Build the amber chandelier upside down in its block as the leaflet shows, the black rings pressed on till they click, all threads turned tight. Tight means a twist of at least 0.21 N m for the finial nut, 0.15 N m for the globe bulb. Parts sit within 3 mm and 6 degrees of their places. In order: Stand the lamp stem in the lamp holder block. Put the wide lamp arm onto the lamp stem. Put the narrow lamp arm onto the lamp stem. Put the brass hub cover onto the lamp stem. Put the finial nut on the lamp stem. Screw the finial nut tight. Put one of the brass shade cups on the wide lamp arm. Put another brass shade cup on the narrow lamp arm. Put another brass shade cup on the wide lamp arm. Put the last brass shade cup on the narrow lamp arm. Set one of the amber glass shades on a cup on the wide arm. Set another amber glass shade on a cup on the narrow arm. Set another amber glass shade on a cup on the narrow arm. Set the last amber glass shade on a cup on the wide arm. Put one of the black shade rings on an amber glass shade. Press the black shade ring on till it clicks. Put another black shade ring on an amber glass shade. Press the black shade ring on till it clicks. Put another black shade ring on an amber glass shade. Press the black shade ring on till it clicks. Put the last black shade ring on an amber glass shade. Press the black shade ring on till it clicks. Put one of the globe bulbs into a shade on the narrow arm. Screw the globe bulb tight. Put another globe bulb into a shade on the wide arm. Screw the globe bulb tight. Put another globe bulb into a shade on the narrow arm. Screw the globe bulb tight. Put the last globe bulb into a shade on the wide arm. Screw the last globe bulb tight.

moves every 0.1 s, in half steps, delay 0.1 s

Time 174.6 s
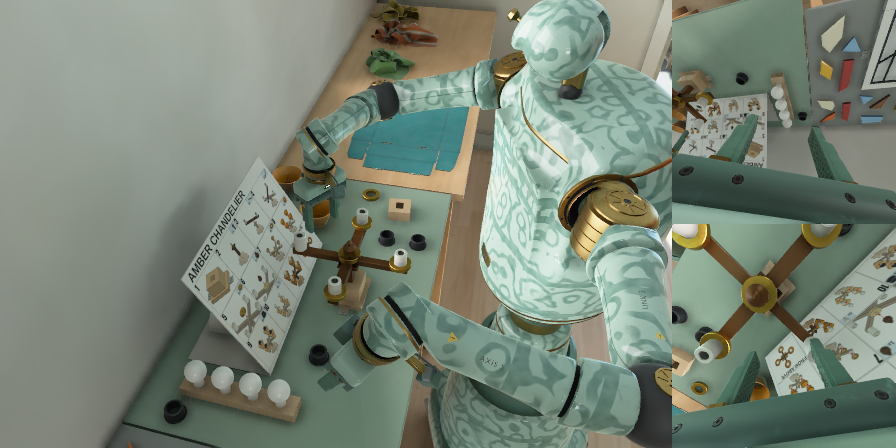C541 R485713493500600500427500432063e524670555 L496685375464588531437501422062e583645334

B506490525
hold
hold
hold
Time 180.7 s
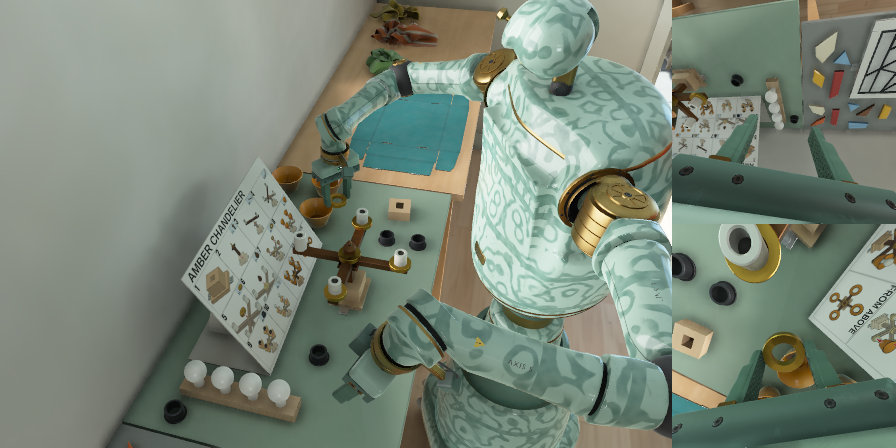C541 R493728533501600500418501443049e540674591 L500685371462588528442501419062e590645337

R449444402499476502500
R447448400499474502500
R447456400500474500500
R450474406500476500500
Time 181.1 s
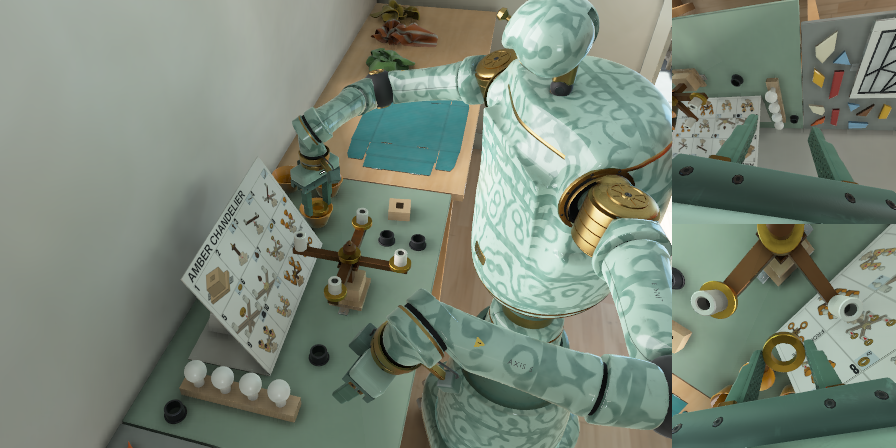C541 R482716511500600500430500428049e524672573 L500685371462588528442501419062e590645337

R454492414499478502500
R468510438499484502500
R479522462499490502500
R491518485
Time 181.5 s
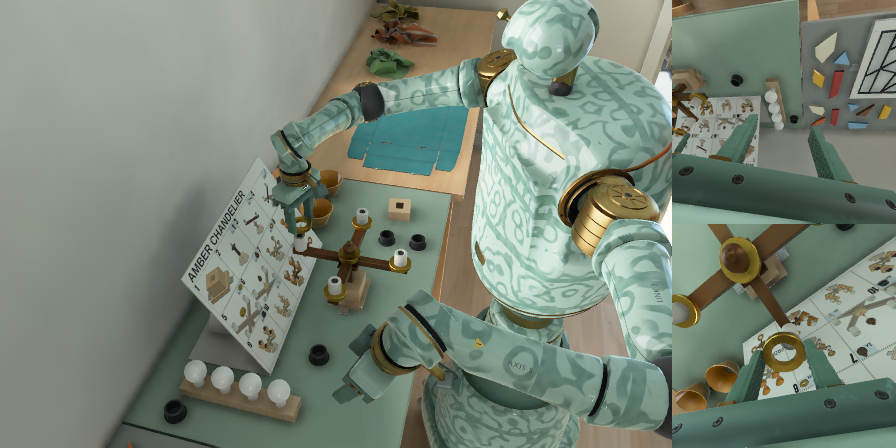C541 R474715495501600500441501419049e515670554 L500685371462588528442501419062e590645337

R498506496499498502500
hold
hold
R500502503
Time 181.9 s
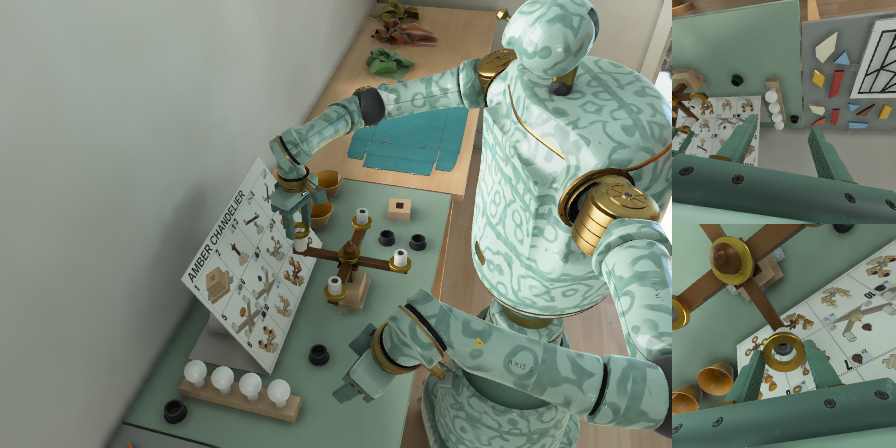C541 R473717494500600500443500418049e515672552 L500685371462588528442501419062e590645337

R502504501
R502508501
R503510500
R503510500500500503500
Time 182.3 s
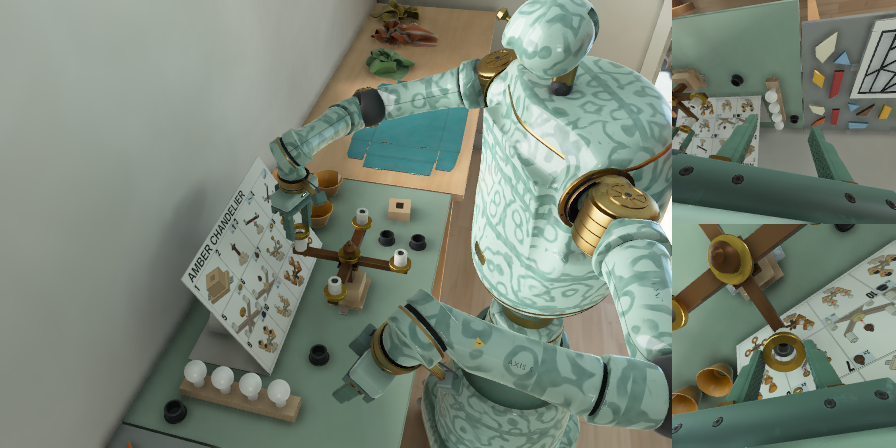C541 R473719494500600500443500418049e515673552 L500685371462588528442501419062e590645337

R502508501
R502510501
R500510500
R500510500
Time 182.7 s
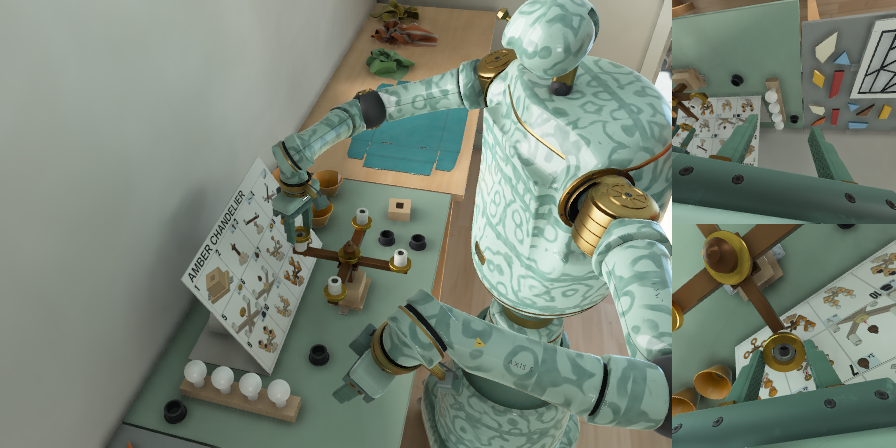C541 R473721494499600500442499418049e516674552 L500685371462588528442501419062e590645337

R500510500
R502510501
R502508501
R502508501
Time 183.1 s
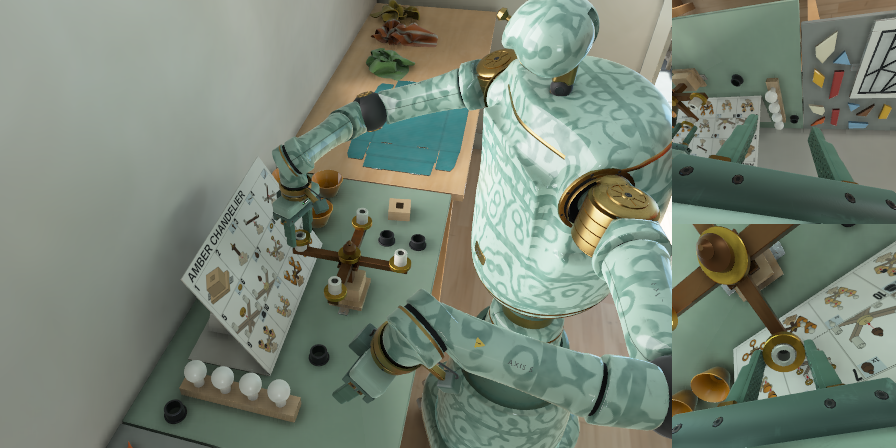C541 R473723494499600500443499418049e516676552 L500685371462588528442501419062e590645337

R500510500e504512495
R500510500e504514495
R502510501
R502510501
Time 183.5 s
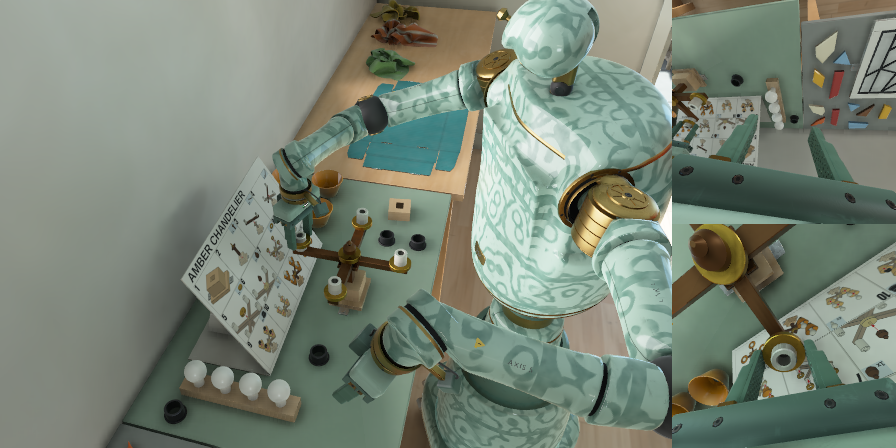C541 R473725494499600500443499418049e517678551 L500685371462588528442501419062e590645337

R500510500
R500510500
R500510500
R503510500
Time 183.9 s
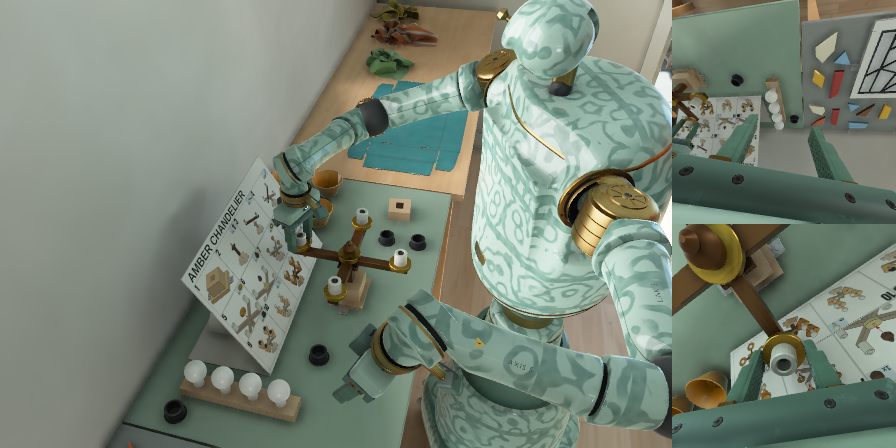C541 R473728494499600500442499418049e517679551 L500685371462588528442501419062e590645337

R503508500
R502508501500500500514
R500506500
hold
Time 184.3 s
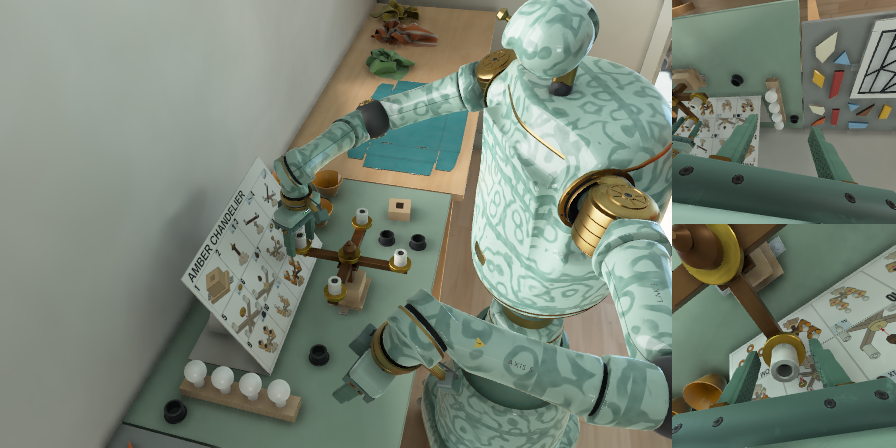C541 R473730494499600500442500418063e518680551 L500685371462588528442501419062e590645337

hold
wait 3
R502468501
R500438503
R500420510
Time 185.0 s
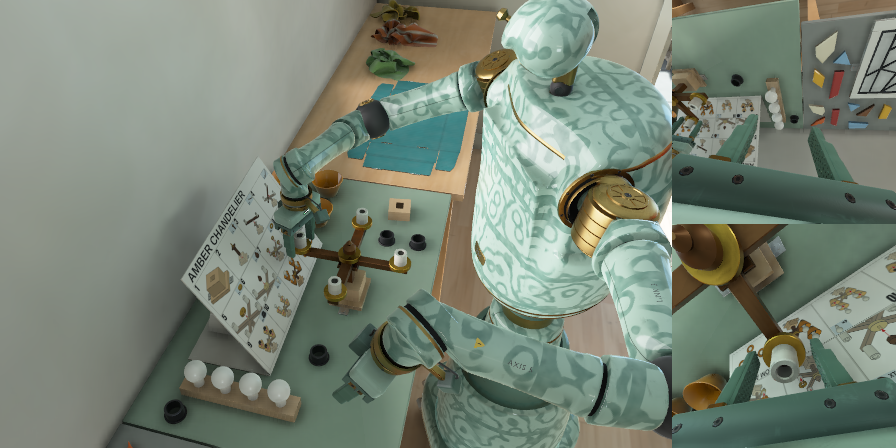C541 R473728494499600500442500418063e517679551 L500685371462588528442501419062e590645337

R497420523500500500505
R492422551502500501500
R490428579503500503506
R487428598503500503500e514460565
